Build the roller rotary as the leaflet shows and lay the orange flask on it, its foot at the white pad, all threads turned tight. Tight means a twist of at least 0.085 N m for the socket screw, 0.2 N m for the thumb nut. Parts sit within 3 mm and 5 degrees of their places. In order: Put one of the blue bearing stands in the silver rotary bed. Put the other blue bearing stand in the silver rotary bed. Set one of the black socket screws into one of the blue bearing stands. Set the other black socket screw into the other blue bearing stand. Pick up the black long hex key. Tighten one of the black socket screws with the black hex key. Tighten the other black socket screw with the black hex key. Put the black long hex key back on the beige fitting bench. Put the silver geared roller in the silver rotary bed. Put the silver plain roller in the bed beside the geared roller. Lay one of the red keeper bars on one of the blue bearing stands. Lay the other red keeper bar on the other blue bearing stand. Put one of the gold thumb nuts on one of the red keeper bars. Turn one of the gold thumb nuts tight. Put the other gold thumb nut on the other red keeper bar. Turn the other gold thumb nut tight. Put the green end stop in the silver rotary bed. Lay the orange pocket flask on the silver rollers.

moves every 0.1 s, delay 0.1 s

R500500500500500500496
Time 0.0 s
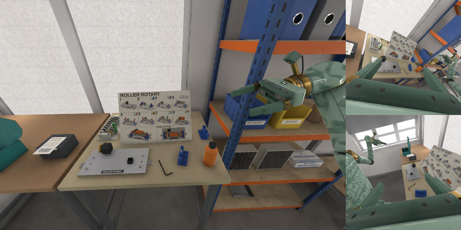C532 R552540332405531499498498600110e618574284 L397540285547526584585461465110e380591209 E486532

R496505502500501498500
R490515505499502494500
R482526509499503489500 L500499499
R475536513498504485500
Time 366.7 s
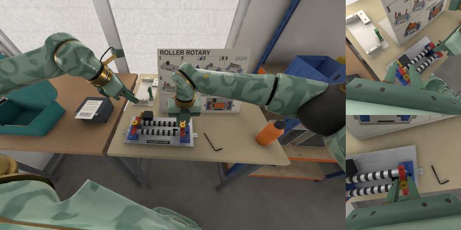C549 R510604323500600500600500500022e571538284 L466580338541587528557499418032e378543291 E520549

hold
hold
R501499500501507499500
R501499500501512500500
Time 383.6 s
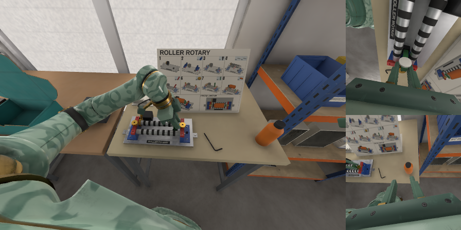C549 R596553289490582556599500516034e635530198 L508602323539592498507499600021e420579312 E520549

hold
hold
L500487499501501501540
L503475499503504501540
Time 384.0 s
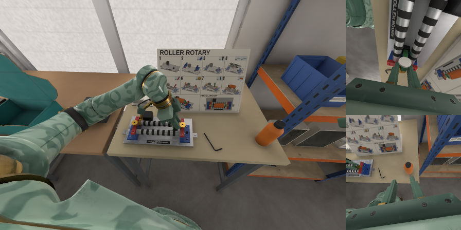C549 R596553289490582556599500516034e635530198 L508602323538592498507499600026e421579312 E520549

L513471500511512500535
L522471500518522499500
L527474500522527499500e518471519
L530479499523528499500e518472516
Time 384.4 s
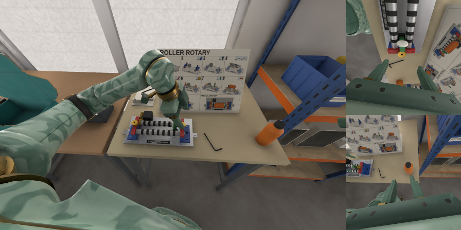C549 R596553289490582556599500516034e635530198 L516588323539591509535476591076e428567320 E520549

L530483499524528499500
L530487499524529498500
L530492499524529498500
L530495500524528499500
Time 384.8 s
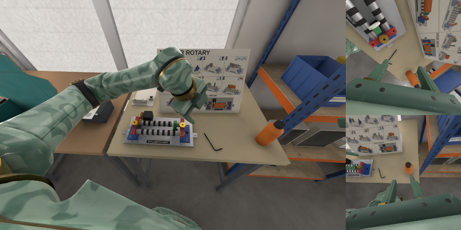C549 R596553289490582556599500516034e635530198 L528583323547586521564451559076e434561324 E520549

L531497499524528499500
L531498498524529498500
L530498497524529498500
L530498497524529498500
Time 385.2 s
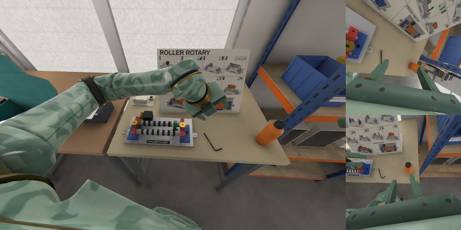C549 R596553289490582556599500516034e635530198 L542582322559576528578438506076e441559325 E520549

L530498497524528498500
L531498497524528498500
L531499496524529499500
L530502495524529499500
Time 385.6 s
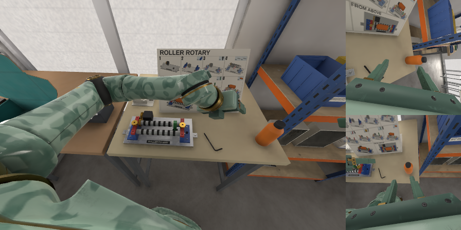C549 R596553289490582556599500516034e635530198 L557581320573564524565447445076e447559325 E520549

L529507496524529498500e510499500
L529513495524529498500e511499499
L529519495523529498500e514501498
L530524495523528498500e518504497
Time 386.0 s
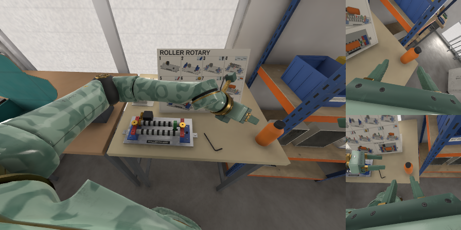C549 R596553289490582556599500516034e635530198 L568586318581557513535470411076e451558325 E520549

L531528495521525498500e523505495
L531529495518522499500
L526523497511514499500
L520515499505505499500
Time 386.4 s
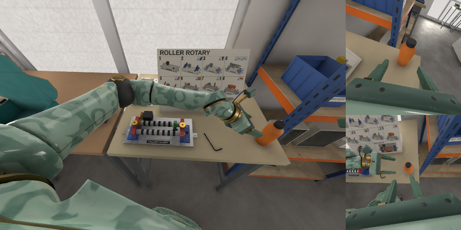C549 R596553289490582556599500516034e635530198 L582597316584554499500498400076e462559323 E520549

L512509500
L506506500
L503503500499500500500
hold
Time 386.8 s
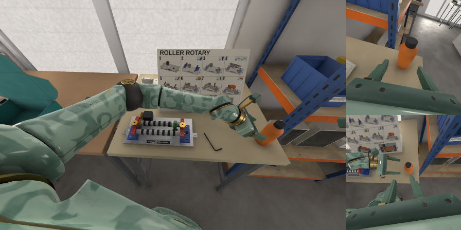C549 R596553289490582556599500516034e635530198 L587601316584554499498501400076e468560321 E520549

hold
hold
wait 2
L507503498
L516507496
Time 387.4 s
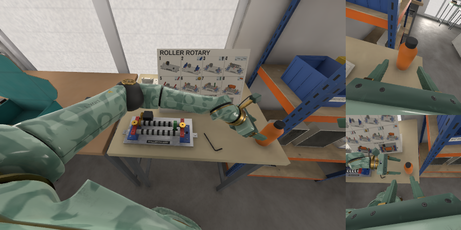C549 R596553289490582556599500516034e635530198 L588602316584554498498500400076e470560320 E520549

L521509495501500499500
L521510496501499499500
L519511497
L517510498
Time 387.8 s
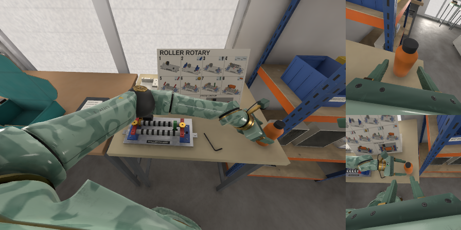C549 R596553289490582556599500516034e635530198 L596606314585553499498501400076e477562316 E520549

L515509499
L513508500
L507504500
L502501500
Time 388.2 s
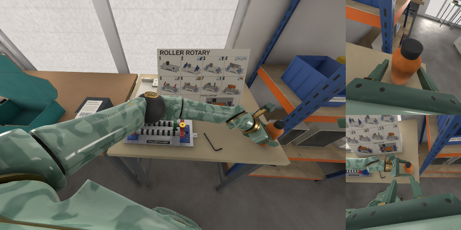C549 R596553289490582556599500516034e635530198 L603610314585553499498501400076e485564311 E520549

hold
hold
L499499500500500500460
L499499500500500500460
L500499500500500500460
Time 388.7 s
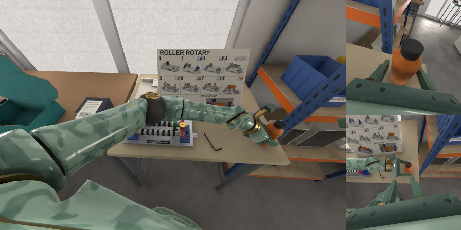C549 R596553289490582556599500516034e635530198 L603610314585553499498501400056e485564311 E520549

L500499499500500500490
L500499499500500500490
L500499500500500500490
hold
hold
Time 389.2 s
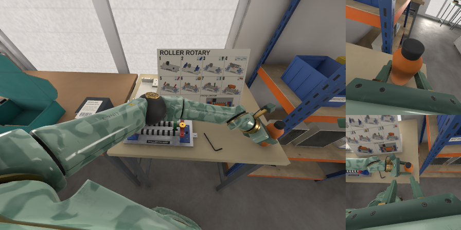C549 R596553289490582556599500516034e635530198 L603610314585553499498501400055e485564311 E520549

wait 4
L498500500
hold
hold
hold
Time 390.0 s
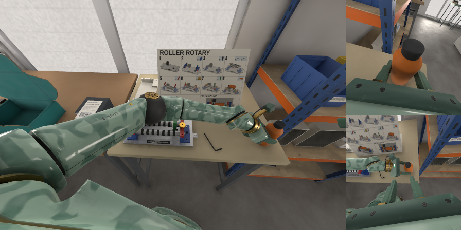C549 R596553289490582556599500516034e635530198 L603610314585553499498501400055e485564311 E520549

L499486499e498490506
L497471500498498500500e494483511
L486460501492493500500
L473455503486486500500
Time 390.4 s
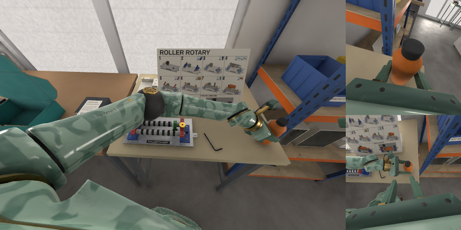C549 R595553289490582556599500516034e634530198 L602604314585553500500500400055e484560313 E520549

L461455505480480500500
L454460506475476501500
L451467506473474501500
L450474506473473501500
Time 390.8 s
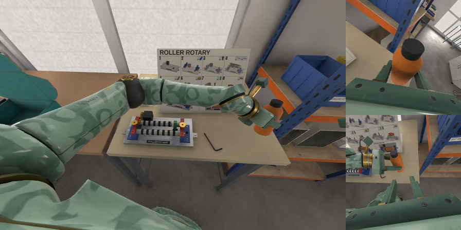C549 R596553289490582557599500516034e635530198 L584583317583555510532467411055e464557323 E520549

L449483505473473501500
L449492505473473501500
L449498505472473501500e464504502
L449501504472473501500
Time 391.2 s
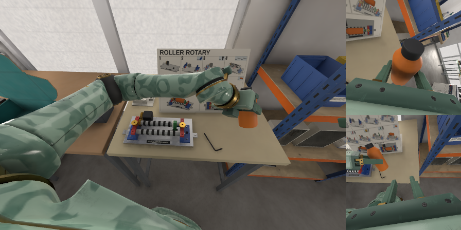C549 R596553289490582557599500516034e635530198 L564577319577561518559441445055e452558325 E520549

L448502504473473502500
L448502504473473502500
L449502503472473501500
L449503503472473501500
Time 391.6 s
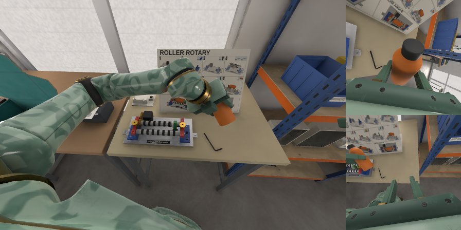C549 R596553289490582556599500516034e635530198 L542578321568570521572430500055e436560324 E520549

L448503503473474501500
L448503502473474501500
L449506502472473502500e460501485
L449510502472473502500e459501481
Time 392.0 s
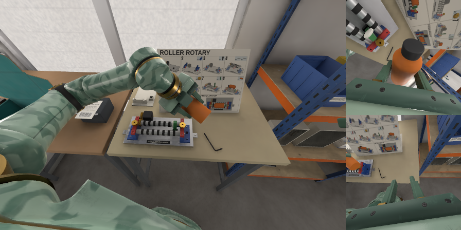C549 R596553289490582556599500516034e635530198 L519579323560578516561442555055e419563319 E520549

L449514502472473501500e457503476
L449519501473473501500
L453523501474475501500
L460524501477478501500
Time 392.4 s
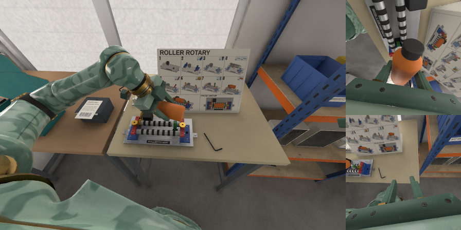C549 R596553289490582556599500516034e635530198 L495586324554584504526479594055e396564306 E520549

L477525501484485501500
L494523500492493501500
L502516499
L502508499500499500500
